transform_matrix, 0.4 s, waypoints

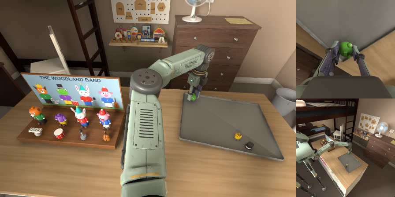R 859 -188 832, 0 0 -100, -67 75 0, 35. Base. Head 5 42. Camera 240 7 1351, 74 6 -67, 9 -100 0
matrix: -0.747 -0.665 0.001 0.859 -0.665 0.747 -0.003 -0.188 0.002 -0.003 -1.000 0.832; gripper: 0.035
base: 0.000 0.000 0.000
head: 0.086 0.733

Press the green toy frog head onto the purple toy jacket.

matrix: -0.746 -0.665 -0.001 0.858 -0.665 0.746 -0.003 -0.188 0.003 -0.002 -1.000 0.859; gripper: 0.026
head: 0.087 0.733
